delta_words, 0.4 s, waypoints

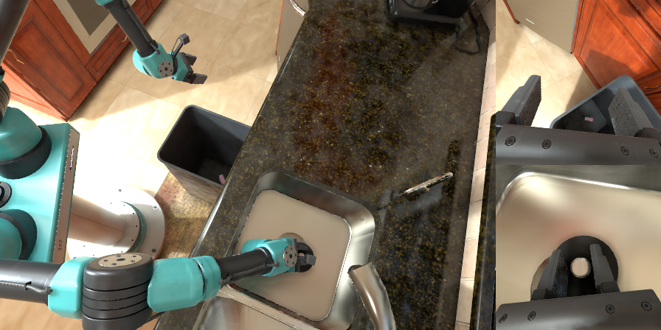R 189 901 55, 76 65 3, 4 0 -100, 32. L -174 813 710, 70 61 36, 46 0 -89, 88. Camera 1634, 2 93 37, 100 -2 0

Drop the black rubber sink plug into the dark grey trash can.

R right 2 down 4 tipaway 0 close 20 L right 0
